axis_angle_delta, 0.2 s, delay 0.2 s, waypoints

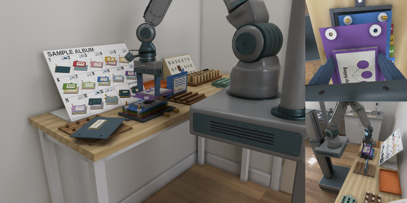R 438 69 95, 1 -1 -100, 100 -6 1, 79. Base. Camera -169 797 338, 60 -74 -29, -78 -62 -4

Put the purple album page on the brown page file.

position: -5.5 -7.0 -0.7; rotation: 0.02 0.12 -0.99 1.2; gripper: 6.9
base: 0.0 0.0 0.0
